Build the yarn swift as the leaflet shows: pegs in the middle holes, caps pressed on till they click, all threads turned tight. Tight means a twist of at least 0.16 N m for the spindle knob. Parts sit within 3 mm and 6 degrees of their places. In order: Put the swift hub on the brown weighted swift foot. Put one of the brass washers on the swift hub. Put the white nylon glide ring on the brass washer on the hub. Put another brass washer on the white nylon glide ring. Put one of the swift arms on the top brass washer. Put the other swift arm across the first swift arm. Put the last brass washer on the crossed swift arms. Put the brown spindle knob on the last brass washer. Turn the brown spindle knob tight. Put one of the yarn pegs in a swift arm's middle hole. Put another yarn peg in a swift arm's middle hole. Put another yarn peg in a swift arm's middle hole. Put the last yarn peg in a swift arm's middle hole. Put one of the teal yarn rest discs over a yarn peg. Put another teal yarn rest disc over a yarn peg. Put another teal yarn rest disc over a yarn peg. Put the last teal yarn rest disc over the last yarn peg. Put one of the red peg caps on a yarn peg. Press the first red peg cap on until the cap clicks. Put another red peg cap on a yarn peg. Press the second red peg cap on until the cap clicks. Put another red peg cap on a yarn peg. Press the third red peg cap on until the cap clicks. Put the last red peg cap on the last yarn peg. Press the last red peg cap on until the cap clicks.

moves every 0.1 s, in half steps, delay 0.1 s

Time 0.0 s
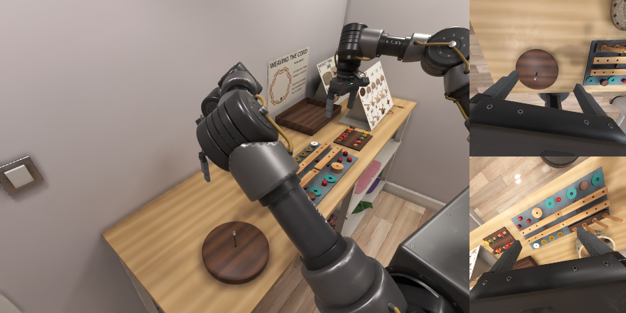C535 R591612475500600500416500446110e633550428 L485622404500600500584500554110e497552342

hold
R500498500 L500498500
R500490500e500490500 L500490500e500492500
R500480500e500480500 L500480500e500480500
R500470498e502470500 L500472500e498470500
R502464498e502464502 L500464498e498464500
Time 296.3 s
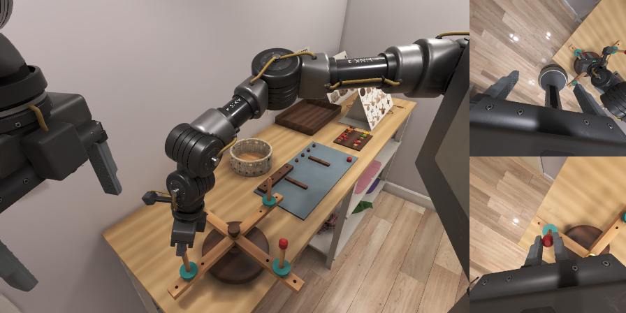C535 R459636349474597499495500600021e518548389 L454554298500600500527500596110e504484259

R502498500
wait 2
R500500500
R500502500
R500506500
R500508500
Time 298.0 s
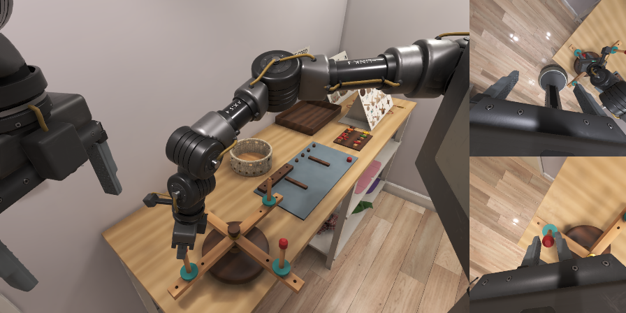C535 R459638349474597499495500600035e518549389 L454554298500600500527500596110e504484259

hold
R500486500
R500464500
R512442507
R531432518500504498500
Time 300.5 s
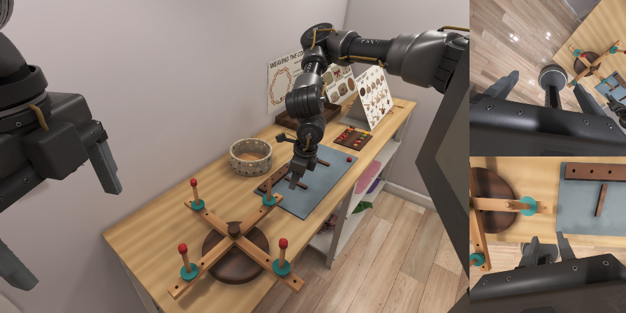C535 R544646417488599507549500587035e570550466 L454554298500600500527500596110e504484258

R584526580498518496500
R584526580498520498500
R583526578498520498500
R582526580498520496500
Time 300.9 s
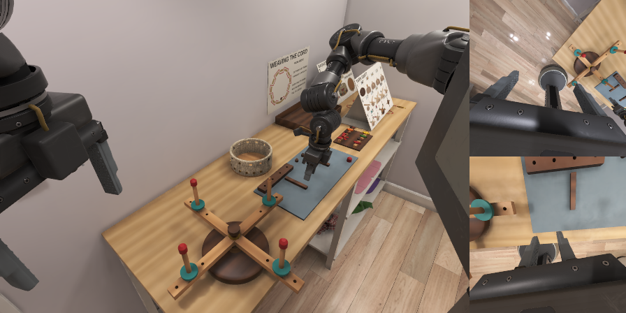C535 R561652434491599507560500580035e599553475 L454554298500600500527500596110e504484258

R580526580496518496500
R580526580496518498500
R580526580498520498500
R580526580498520498500
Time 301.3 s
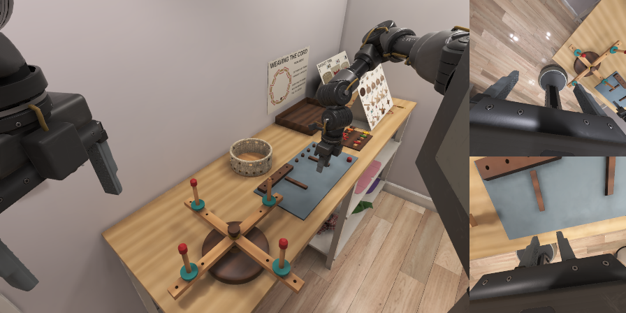C535 R578657450494600506570500571035e625551476 L454554298500600500527500596110e504484258

R578526580496520498500
R578526580496520498500
R580526582498520498500
R581526578498518498500
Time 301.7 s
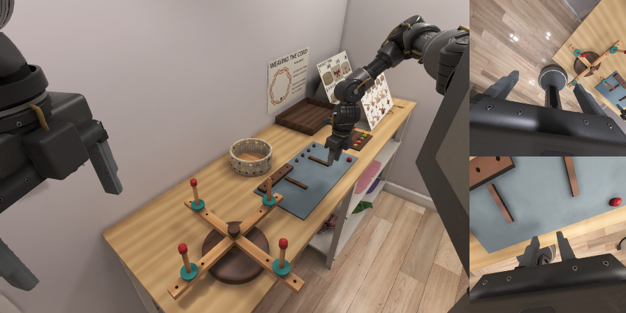C535 R594663467497600504580500560035e640548473 L454554298500600500527500596110e504484258

R579526578498518498500
R578526580496520498500
R578524580496520498500
R577524578498518498500
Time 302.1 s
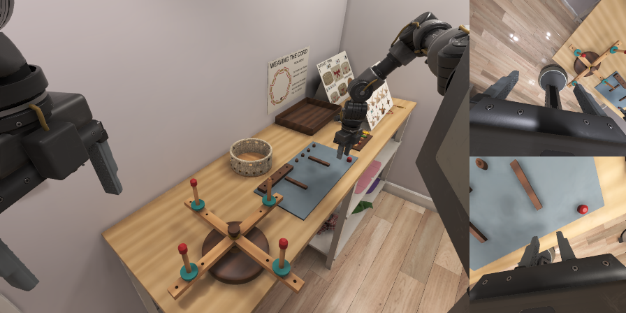C535 R610669484499600501587500549035e644547471 L454554298500600500527500596110e504484258

R563520567498516498500
R551516550498512498500
R530510530500508500500
hold
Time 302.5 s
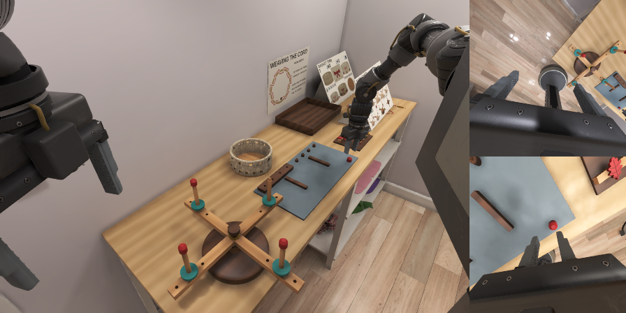C535 R623673496500600499592500540035e642548472 L454554298500600500527500596110e504484258

hold
hold
hold
R500520500
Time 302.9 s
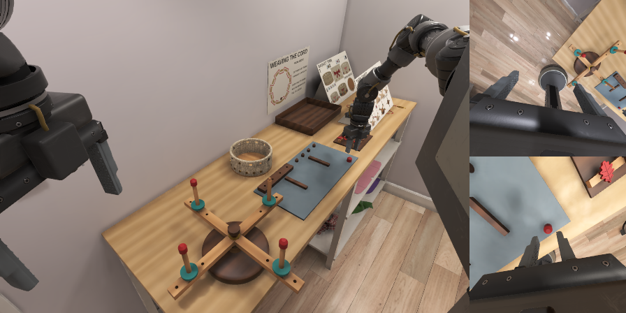C535 R623673497500600500592500539035e642548472 L454554298500600500527500596110e504484258

R500542500
R500556500
R500556500e456542505
R500544498e472536502
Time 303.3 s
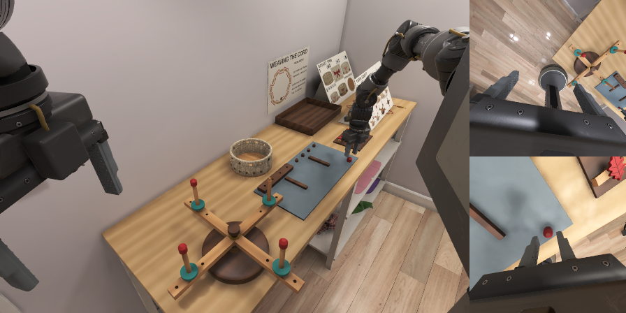C535 R623681497500600500592500539035e633555474 L454554298500600500527500596110e504484258

R502528496e488524499
R500512500
hold
hold
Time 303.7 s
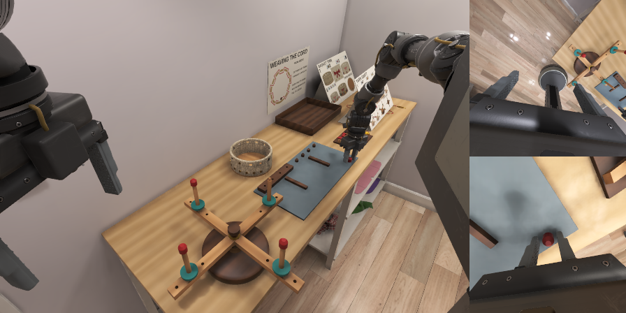C535 R624687497500600500592500539035e631558474 L454554298500600500527500596110e504484259

hold
R498498500500500500465
hold
hold
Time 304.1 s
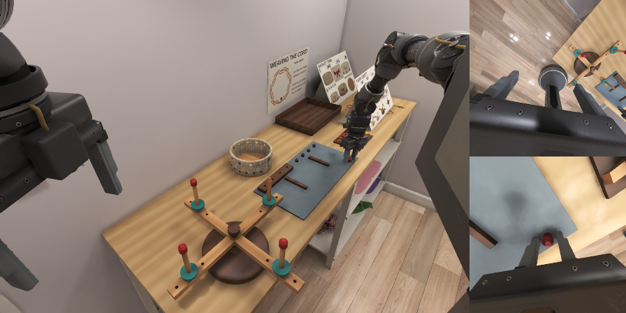C535 R623686497500600500592500539035e631558474 L454554298500600500527500596110e504484259

hold
hold
hold
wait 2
R498480496
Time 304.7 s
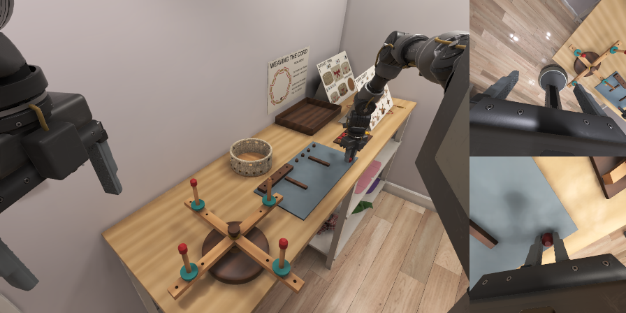C535 R623686497500600500592500539021e631558474 L454554298500600500527500596110e504484259

R489462489500498500500
R466452471500492500500
R439456452500488500500
R424458438498486500500
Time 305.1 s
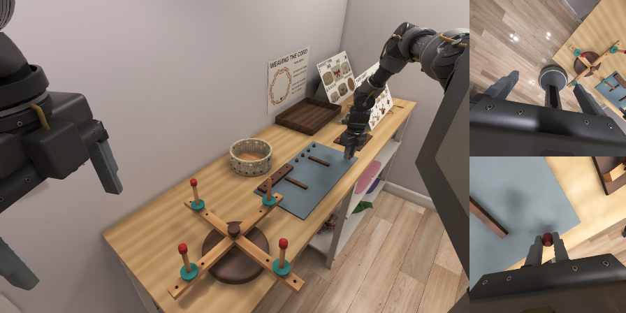C535 R617678492500600501590500543021e636551473 L455554298500600500527500596110e504484259

R419460434498484500500
R419460434498484500500
R419460434500484500500
R421460434500484500500
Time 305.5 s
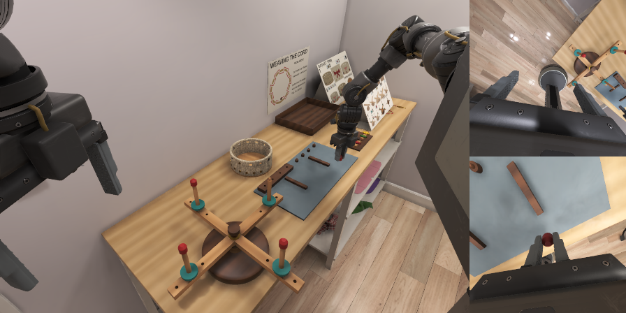C535 R600670478500600500585500553021e636549473 L454554298500600500527500596110e504484259

R419458434500484500500
R419458434498484500500
R419460434498484498500
R419462434500484498500
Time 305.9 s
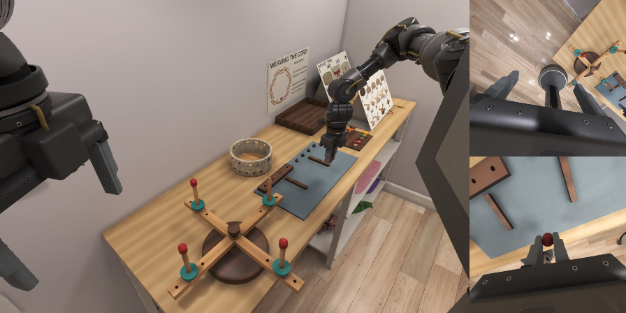C535 R584661464500600500578500562021e630551475 L454554298500600500527500596110e504484259

R419460434500484500500
R419460434500484500500e423510508
R419458434500486500500e412510504
R418458436500486500500
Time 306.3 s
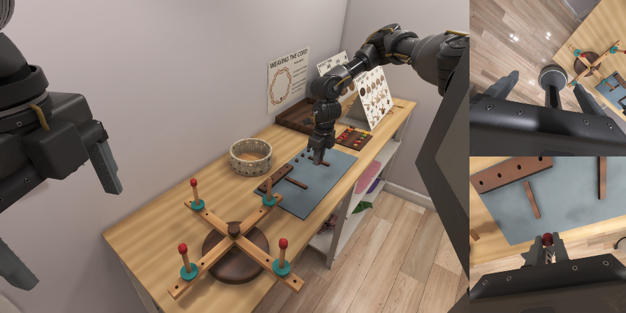C535 R567652451499600500571500570021e615554476 L454554298500600500527500596110e504484259

R419460432498484500500
R419460434498484500500
R419460432500484498500e385484486
R421460432500484498500e377464477
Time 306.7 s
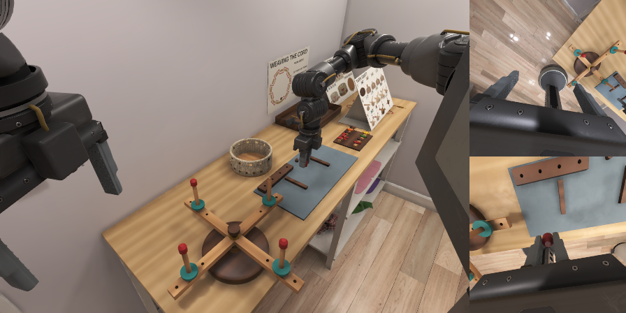C535 R551644437500600499563501578021e594555474 L454554298500600500527500596110e504484258

R419458434500484500500e382444471
R421458434500484500500e386438462 Le500500500
R420458436500484500500e395442456
R422460436500486500500e403444451
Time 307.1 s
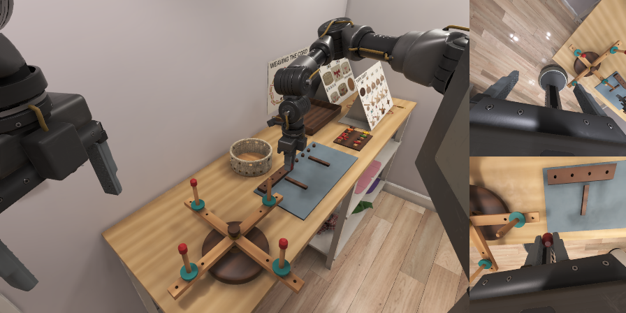C535 R534636424500600500553500585021e570543466 L454554298500600500527500596110e504484259

R426462441500486500500e415452450
R441470454500488500500
R460478467500492500500
R481488483
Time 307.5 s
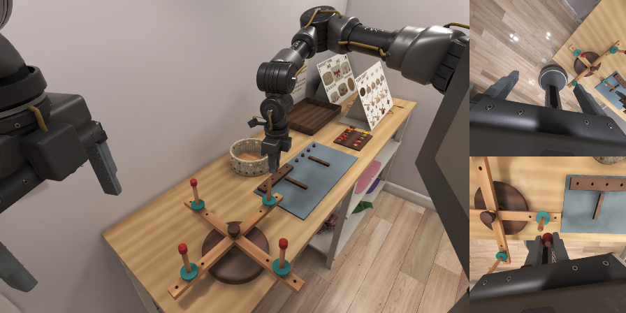C535 R522629414500600500546500589021e556536457 L454555298500600500527500596110e504484259

hold
hold
hold
hold
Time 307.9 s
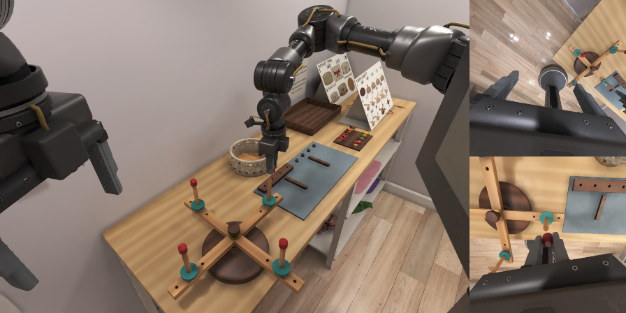C535 R521629413500600500546500589021e555536457 L454554298500600500527500596110e504484259

hold
R496510500
R494518500
R494522500
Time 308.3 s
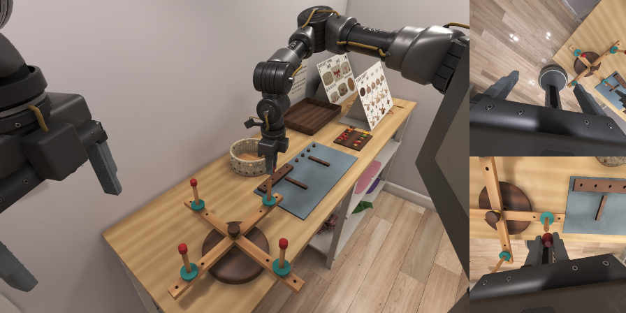C535 R521631413500600500546500589021e555537456 L454554298500600500527500596110e504484259

R494520502
R496516500
R498514500
R500512500
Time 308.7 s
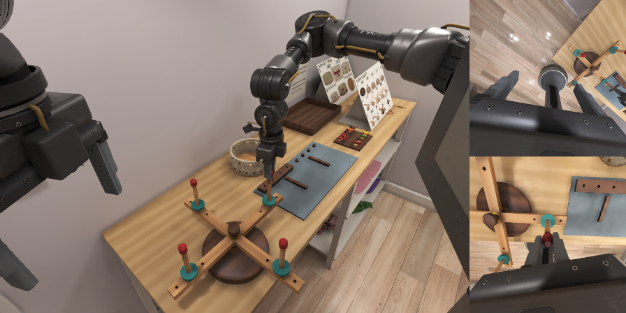C535 R520634413500600500546500589021e554540456 L454554298500600500527500596110e504484259

R502512500
R502510500
R500510500
R500512500
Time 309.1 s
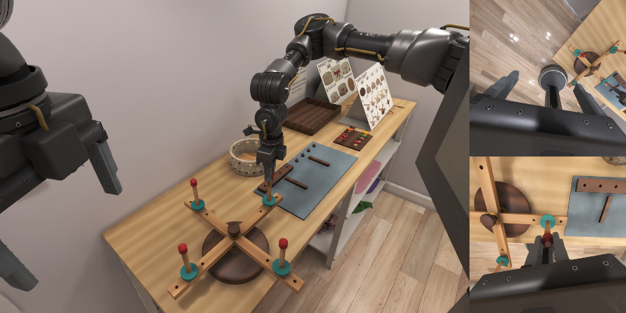C535 R520637413500600500546500589021e554541456 L454554298500600500527500596110e504484259

R500512500
hold
R500502498
hold
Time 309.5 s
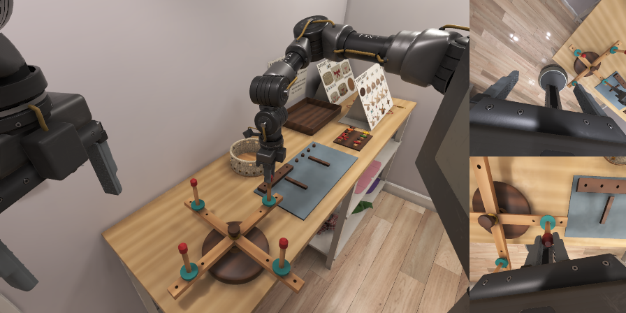C535 R520638413500600500546500589021e553542456 L454554298500600500527500596110e504484259

hold
hold
R500500500500500500513
hold
hold
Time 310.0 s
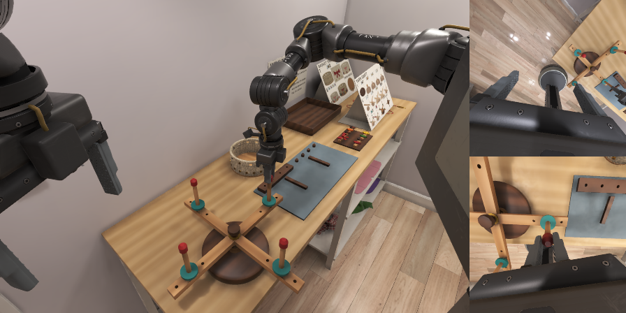C535 R520638413500600500546500589034e553543456 L454554298500600500527500596110e504484259

hold
R500492500
R500480500
R500470500
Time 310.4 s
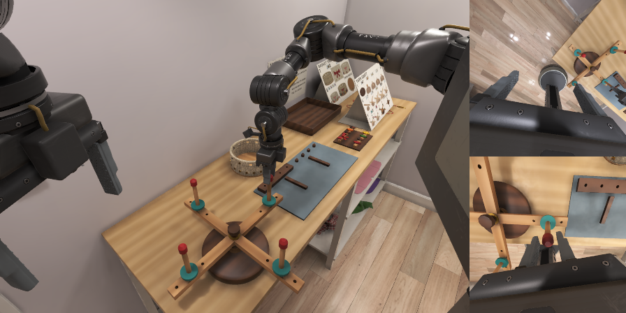C535 R520637413500600500546500589034e553541456 L454554298500600500527500596110e504484259

R502466500
R502474500
hold
hold
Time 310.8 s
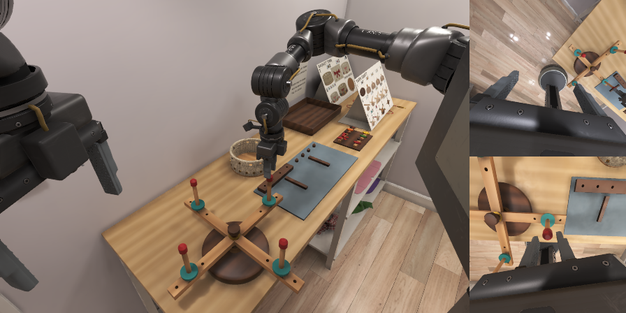C535 R520632413500600500546500589034e554538456 L454554298500600500527500596110e504484259

hold
R500500500500500500466
hold
hold
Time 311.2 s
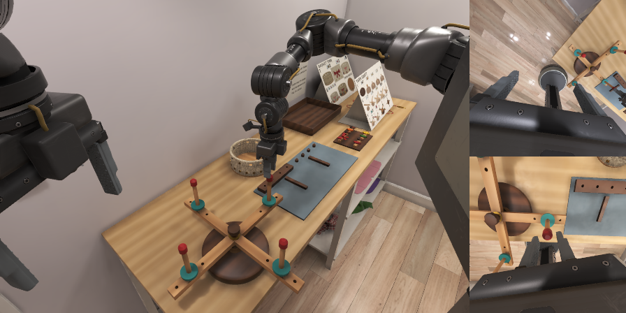C535 R520632413500600500546500589033e554538456 L454554298500600500527500596110e504484259

hold
hold
hold
R500504500
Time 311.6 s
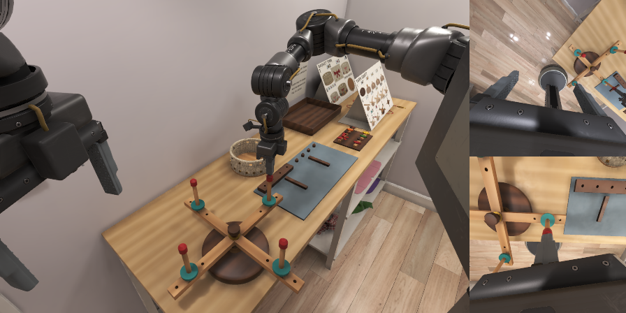C535 R520632413500600500546500589000e554538456 L454554298500600500527500596110e504484259

R500512498
R500520498
R500522500
R500522500e496510498
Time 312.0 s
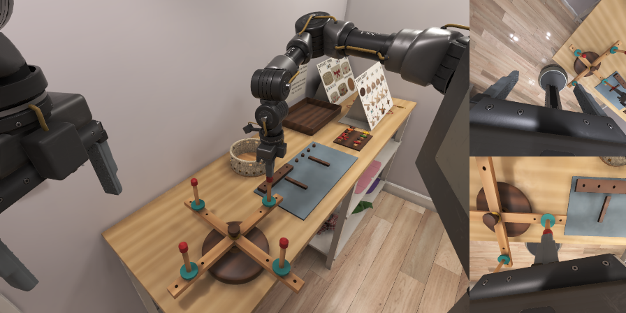C535 R520635413500600500546500589000e554541456 L454554298500600500527500596110e504484259

R500524500e494506496
R500522498e496512498
R500524498e496516498
R500524500
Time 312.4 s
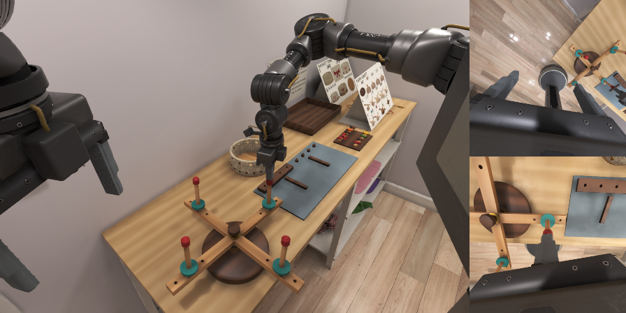C535 R520637412500600500546500589000e553542455 L455554297500600500527500596110e504484259

R500526502
R500526502
hold
R500518502
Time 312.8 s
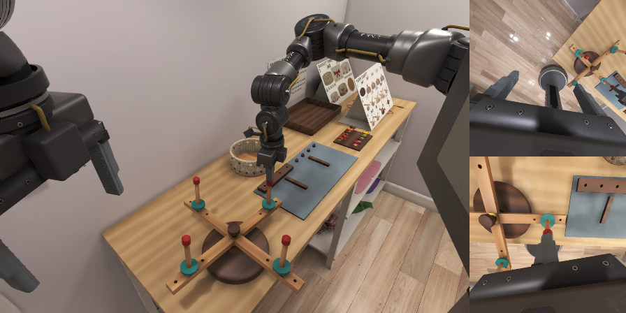C535 R520638413499600500546500589000e553542455 L455554297500600500527500596110e504484259

R500506502
R500496500
R500486500
R500480500
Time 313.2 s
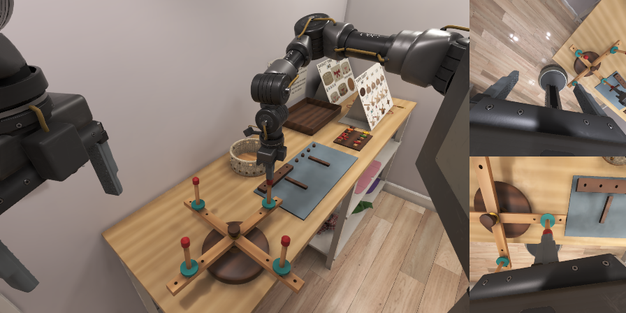C535 R520636413500600500546500589000e554541456 L454554298500600500527500596110e504484259

R500474500
R500478498
hold
R502498500
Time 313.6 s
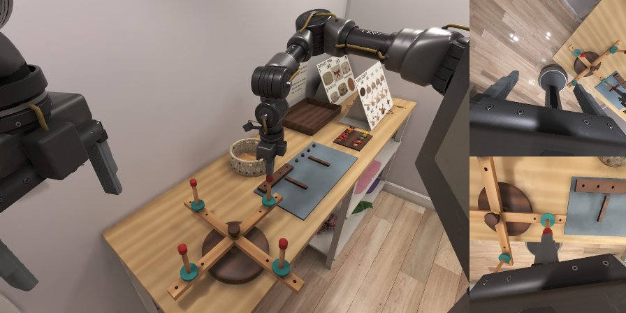C535 R520632413500600500546500589000e554538456 L455554298500600500527500596110e504484259

hold
hold
R500500500500500500536
hold
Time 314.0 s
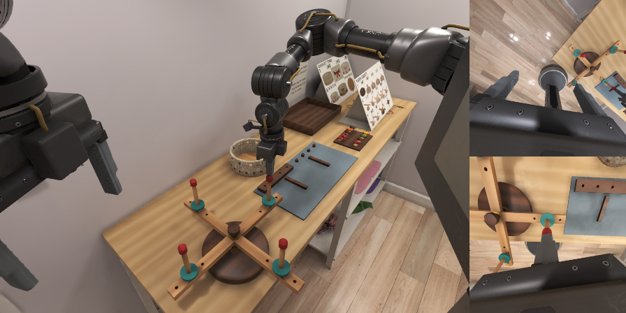C535 R520632413500600500546500589003e554538456 L454554298500600500527500596110e504484259

hold
hold
hold
hold
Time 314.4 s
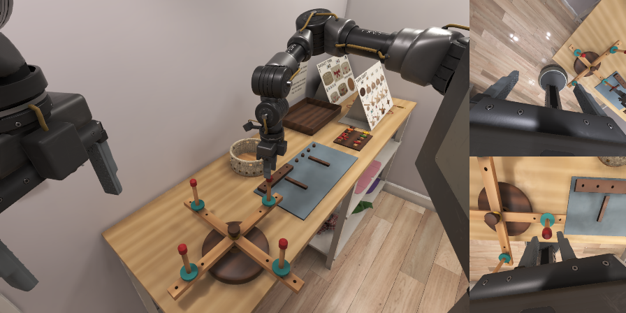C535 R520632413500600500546500589036e554538456 L454554298500600500527500596110e504484259

R500502500
R500516500
R500532500
R500534500
R500526500
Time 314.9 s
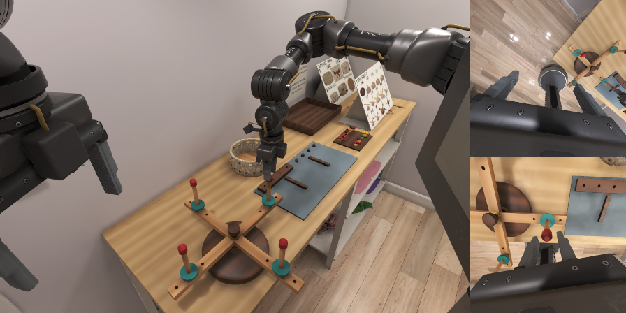C535 R520636413500600500546500589036e553542456 L454554298500600500527500596110e504484259

hold
R500504500
hold
hold
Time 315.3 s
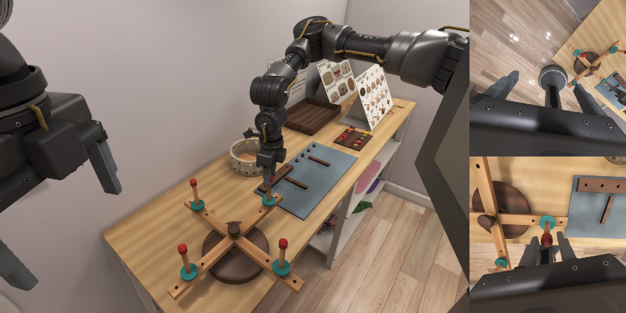C535 R520639413500600500546500589036e553543456 L454554298500600500527500596110e504484259

hold
R500500500500500500464
hold
hold
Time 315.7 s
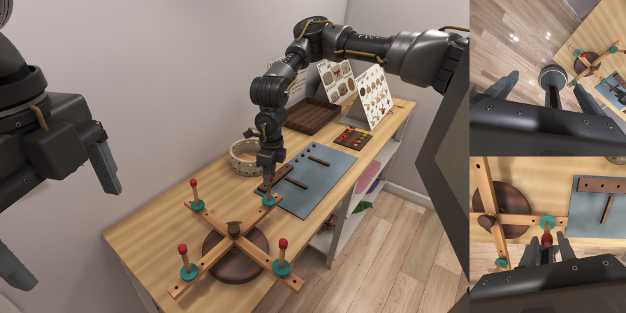C535 R520639413500600500546500589026e553543456 L454554298500600500527500596110e504484259

hold
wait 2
R500498500
R500494500
R500492500
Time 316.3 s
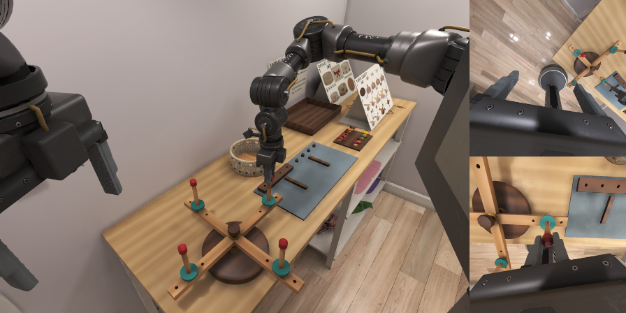C535 R520638413500600500546500589021e553542456 L454554298500600500527500596110e504484259

R500492500
R500492500
hold
hold
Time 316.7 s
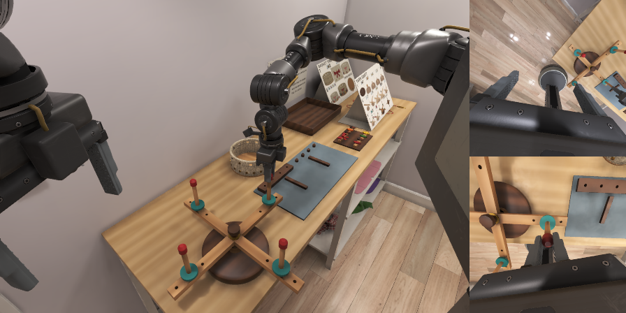C535 R520637413500600500546500589021e554542456 L454554298500600500527500596110e504484259

hold
R502504500
R502508500
R500510500
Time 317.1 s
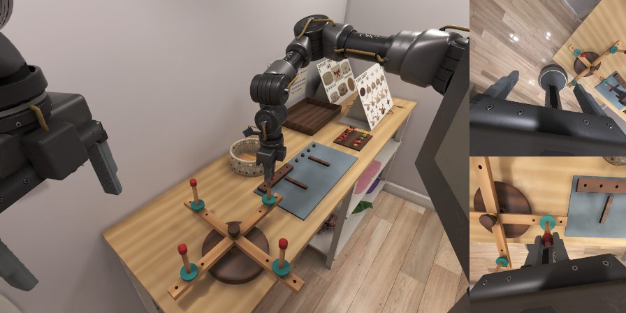C535 R520638413500600500546500589021e554542456 L454554298500600500527500596110e504484259

R500508498
R500506498
hold
hold
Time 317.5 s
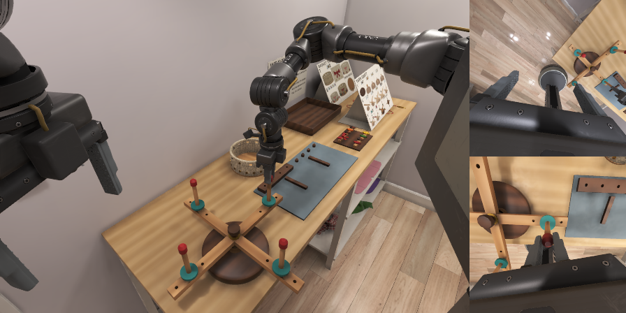C535 R520639413500600500546500589021e553543456 L454554298500600500527500596110e504484259

hold
R500500500500500500539
hold
hold
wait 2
